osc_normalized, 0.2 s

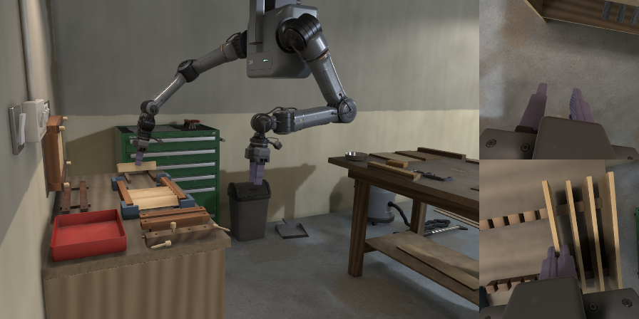R 524 -472 67, 25 -1 -97, -2 -100 0, 5. L 227 260 126, 11 3 -99, -4 -100 -4, 35. Base. Camera 819 1388 458, -42 -89 -20, -91 42 2

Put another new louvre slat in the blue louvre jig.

[0.008, 0.059, 0.237, 0.043, -0.009, -0.001, 1.00, 0.000, 0.000, 0.000, 0.000, 0.000, 0.000, 0.27, 0.000, 0.000, 0.000]
